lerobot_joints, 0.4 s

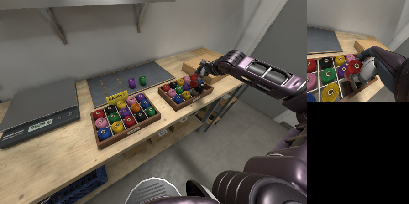R joints 105 82 -97 107 63 -58 70, 524 -380 144, 28 23 -93, 84 -52 13, 40, tips 12 12 104, 20 65 105, 5 64 105, -8 35 47, -18 35 42. Torso joints 639. Base. Camera 127 -25 460, 66 -18 -73, -27 -96 0
{"j1.pos": 104.6, "j2.pos": 81.8, "j3.pos": -97.5, "j4.pos": 107.4, "j5.pos": 63.2, "j6.pos": -58.0, "j7.pos": 70.4, "grip.pos": 50, "thumb_x.pos": 12.3, "thumb_y.pos": 11.5, "thumb_z.pos": 104.5, "index_x.pos": 19.9, "index_y.pos": 64.6, "index_z.pos": 105.3, "middle_x.pos": 5.3, "middle_y.pos": 64.2, "middle_z.pos": 105.1, "ring_x.pos": -8.0, "ring_y.pos": 35.2, "ring_z.pos": 47.1, "little_x.pos": -18.4, "little_y.pos": 35.0, "little_z.pos": 42.4, "t1.pos": 639.4, "forward.pos": 0.0, "left.pos": 0.0, "turn_left.pos": 0.0}

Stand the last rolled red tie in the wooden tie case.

{"j1.pos": 102.9, "j2.pos": 85.7, "j3.pos": -97.6, "j4.pos": 111.0, "j5.pos": 63.4, "j6.pos": -55.4, "j7.pos": 68.5, "grip.pos": 31, "thumb_x.pos": 13.7, "thumb_y.pos": 27.5, "thumb_z.pos": 101.7, "index_x.pos": 18.9, "index_y.pos": 57.3, "index_z.pos": 104.2, "middle_x.pos": 5.3, "middle_y.pos": 55.7, "middle_z.pos": 103.1, "ring_x.pos": -8.1, "ring_y.pos": 35.4, "ring_z.pos": 47.1, "little_x.pos": -18.2, "little_y.pos": 35.0, "little_z.pos": 42.3, "t1.pos": 639.5, "forward.pos": -0.1, "left.pos": 0.1, "turn_left.pos": 0.0}
